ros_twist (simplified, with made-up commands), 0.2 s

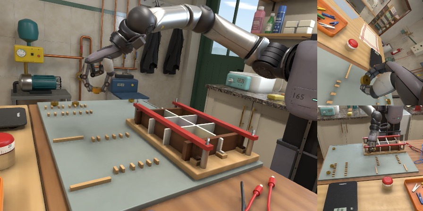R 630 -282 148, 0 -1 -100, 90 -44 0, 19, tips 13 24 104, 20 56 105, 5 54 105, -8 35 47. Base. Camera 803 257 261, -55 -80 -25, -83 54 12

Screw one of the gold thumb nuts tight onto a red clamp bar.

twist: {linear: {x: -0.112, y: 0.198, z: 0.002}, angular: {x: 0.01, y: -0.01, z: 0.78}}
gripper: {position: 0.003}
thumb: {thumb_x: 0.005, thumb_y: 0.020, thumb_z: -0.010}
index: {index_x: 0.000, index_y: -0.007, index_z: -0.003}
middle: {middle_x: -0.001, middle_y: -0.006, middle_z: -0.005}
ring: {ring_x: 0.000, ring_y: 0.000, ring_z: 0.000}
cmd_vel: {linear: {x: 0.000, y: 0.000}, angular: {z: 0.00}}
